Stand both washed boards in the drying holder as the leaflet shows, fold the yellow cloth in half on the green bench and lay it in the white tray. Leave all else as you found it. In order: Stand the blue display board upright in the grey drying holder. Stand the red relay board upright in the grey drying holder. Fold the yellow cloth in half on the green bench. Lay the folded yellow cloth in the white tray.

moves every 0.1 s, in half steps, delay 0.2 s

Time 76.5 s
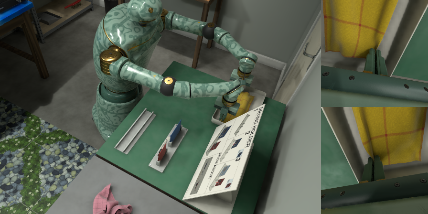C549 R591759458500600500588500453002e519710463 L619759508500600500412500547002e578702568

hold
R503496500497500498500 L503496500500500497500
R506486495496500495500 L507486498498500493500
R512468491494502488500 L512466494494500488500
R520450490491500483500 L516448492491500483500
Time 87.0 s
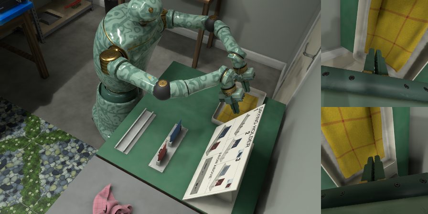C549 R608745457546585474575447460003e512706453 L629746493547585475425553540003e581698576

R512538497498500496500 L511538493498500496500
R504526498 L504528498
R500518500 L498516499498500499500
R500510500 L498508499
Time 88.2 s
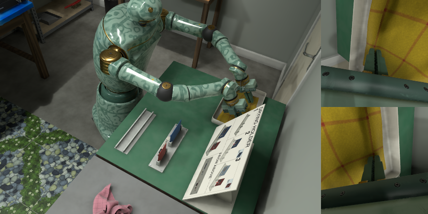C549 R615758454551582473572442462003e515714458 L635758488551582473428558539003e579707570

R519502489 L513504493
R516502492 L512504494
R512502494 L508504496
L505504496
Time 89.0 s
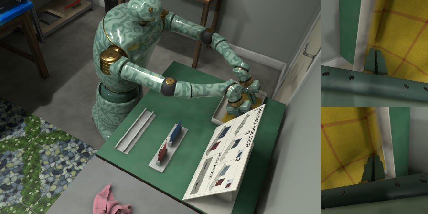C549 R620758451551582473572442462003e519713465 L639758486551582473428557539003e576708565

R500482500 L500484500
R499464502 L499466502500500500497
R493446502500500500505 L494448505500500500505
R478440508500500503500e490466477 L482438517500500503500
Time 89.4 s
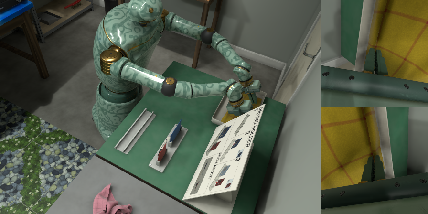C549 R620756451551582473572443462003e519712465 L639756486550582473428557539003e576708565

R463438515502500507512e480464464 L469438527502500507511
R443440521505500509500e469466448 L454440543504500508500
R427442529507500511508e463466443 L440442555505500509508
R420442531506500512500 L433442560506500512500
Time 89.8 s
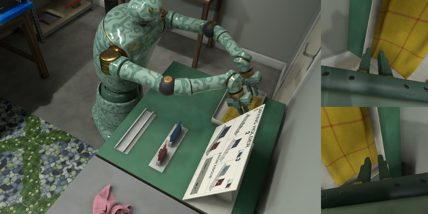C549 R615743453549583474574445461017e517706460 L635744490548584474426555539016e579700570

R417442532506500512509 L431442560507500513509
R416442533507500513500 L431444560507500513500
R416444533509500515509 L432444561507500513509
R421444533507500513500 L435446561506500515500
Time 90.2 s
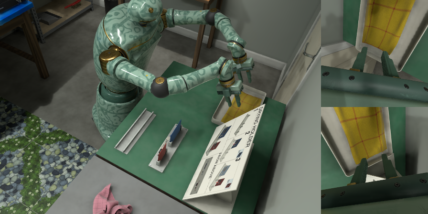C549 R598731460543588477577452459034e509699449 L621732502542588477423548542033e582690584

R428450528506500512500 L440450555507500513500
R446462521504500511500 L455462538505500509500
R465476513504500508500 L470476525504500505500e494476518
R484490508 L486490512502500504500e495486509
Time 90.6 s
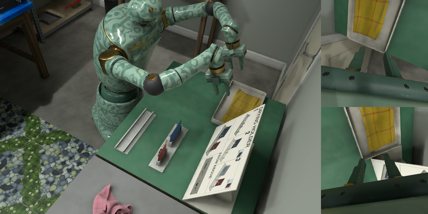C549 R583720465536591481581459457043e502690444 L609721514535592481419540543042e581681595

hold
R497500500
hold
hold
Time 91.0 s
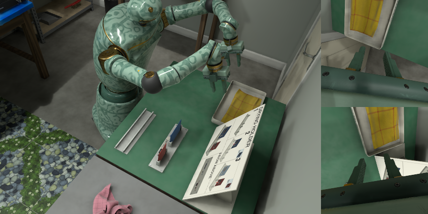C549 R580719467533593482582462457043e500687443 L606719516533593482418538544042e580678598

hold
L499498502
hold
hold
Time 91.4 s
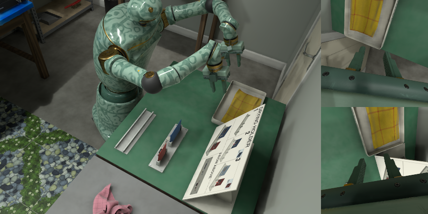C549 R579719467533593482582462457043e500687443 L606719516533593482418538544042e580678598

hold
hold
hold
hold
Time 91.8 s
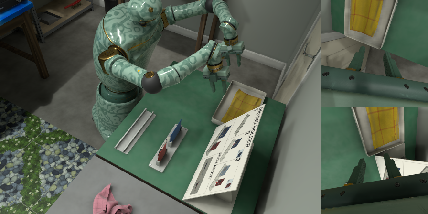C549 R579719467533593482582462457043e500687443 L606719516533593482418538544042e580678598

done
